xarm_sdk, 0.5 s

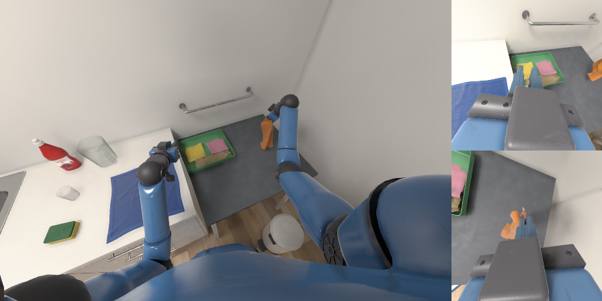R 745 -390 1052, 57 0 -82, 53 -77 37, 2. L 561 141 1128, 88 -12 -46, -14 -99 0, 16. Base. Head -10 52. Camera 104 -13 1630, 60 -11 -79, -17 -98 0
right.set_servo_cartesian([745.5, -389.9, 1051.6, 155.9, -25.8, 45.6])
right.set_gripper_position(19)
left.set_servo_cartesian([561.3, 141.4, 1127.6, -179.7, -62.4, -8.2])
left.set_gripper_position(144)
base.move(0.0, 0.0, 0.0)
head.move(-10.1, 52.1)

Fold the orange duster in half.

right.set_servo_cartesian([734.0, -347.2, 1104.5, 150.8, -20.2, 61.6])
right.set_gripper_position(31)
left.set_servo_cartesian([561.4, 141.4, 1127.6, -179.7, -62.4, -8.2])
base.move(-0.2, -0.1, 0.0)
